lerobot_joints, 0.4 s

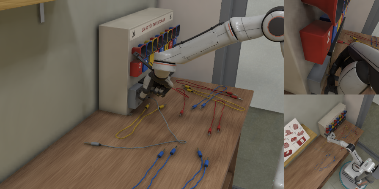R joints -4 29 92 -71 56 122, 778 -93 77, 46 1 -89, 3 -100 0, 0, tips 24 52 155, 26 78 157, 9 64 89, -14 61 79, -31 59 72. Torso joints 425. Base. Camera 173 1243 684, 39 -84 -37, -90 -43 4
{"j1.pos": -3.6, "j2.pos": 29.4, "j3.pos": 92.4, "j4.pos": -70.6, "j5.pos": 56.0, "j6.pos": 121.6, "grip.pos": 0, "thumb_x.pos": 24.3, "thumb_y.pos": 51.7, "thumb_z.pos": 154.9, "index_x.pos": 25.9, "index_y.pos": 78.2, "index_z.pos": 157.2, "middle_x.pos": 9.4, "middle_y.pos": 64.0, "middle_z.pos": 88.6, "ring_x.pos": -14.1, "ring_y.pos": 60.9, "ring_z.pos": 79.3, "little_x.pos": -31.5, "little_y.pos": 58.9, "little_z.pos": 72.0, "t1.pos": 424.6, "forward.pos": 0.0, "left.pos": 0.0, "turn_left.pos": 0.0}

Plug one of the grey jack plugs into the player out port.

{"j1.pos": -3.6, "j2.pos": 30.4, "j3.pos": 90.8, "j4.pos": -70.2, "j5.pos": 56.5, "j6.pos": 120.7, "grip.pos": 0, "thumb_x.pos": 29.2, "thumb_y.pos": 74.9, "thumb_z.pos": 141.5, "index_x.pos": 31.0, "index_y.pos": 56.6, "index_z.pos": 143.4, "middle_x.pos": 9.4, "middle_y.pos": 64.0, "middle_z.pos": 88.5, "ring_x.pos": -14.3, "ring_y.pos": 61.2, "ring_z.pos": 79.0, "little_x.pos": -30.4, "little_y.pos": 59.1, "little_z.pos": 72.4, "t1.pos": 424.8, "forward.pos": 0.0, "left.pos": 0.0, "turn_left.pos": 0.0}
